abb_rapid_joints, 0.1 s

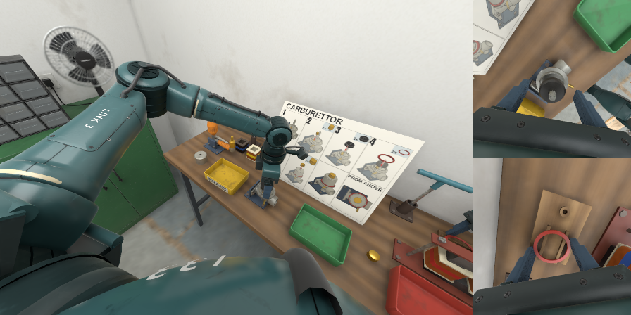R joints 91 63 -119 62 -75 65 -103, 481 -535 28, 0 0 -100, -99 -16 0, 63. L joints 100 17 -114 93 100 -69 -10, 454 42 98, -1 -1 -100, -99 -15 1, 80. Torso joints 411. Base. Camera 108 28 525, 69 25 -68, 33 -94 0
T_ROB_R: MoveAbsJ [90.7,62.6,-119.4,61.8,-75.2,65.1,-103.4], vmax, fine, tool0;
T_ROB_R: g_MoveTo 62.9;
T_ROB_L: MoveAbsJ [100.0,17.4,-113.9,92.9,99.6,-68.7,-9.9], vmax, fine, tool0;
T_ROB_L: g_MoveTo 80.2;
Set_torso [410.9];
Set_base [0.0,0.0,0.0];

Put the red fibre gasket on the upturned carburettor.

T_ROB_R: MoveAbsJ [91.1,62.7,-119.2,61.2,-75.1,65.7,-104.0], vmax, fine, tool0;
T_ROB_R: g_MoveTo 59.1;
T_ROB_L: MoveAbsJ [100.8,17.6,-113.3,93.2,100.2,-69.5,-9.9], vmax, fine, tool0;
Set_base [0.0,-0.1,0.0];
